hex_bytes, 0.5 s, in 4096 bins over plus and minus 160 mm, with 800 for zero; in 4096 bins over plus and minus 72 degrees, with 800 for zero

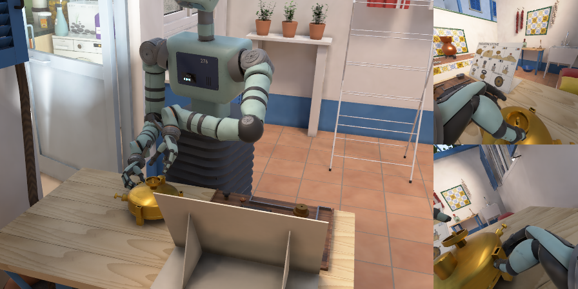R -251 751 1368, 57 36 -74, -79 0 -61, 14, tips 13 25 105, 17 51 105, 4 52 105. L -174 645 1308, -52 72 -46, -66 1 75, 42, tips 13 -2 105, 12 -77 105, 6 -37 62. Base. Camera 805, 1 39 92, 100 -3 0

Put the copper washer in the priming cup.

800800800800800800FF78008008008008008008008008008008008008008008000017FF8927F384B7817F880A581A07800800800
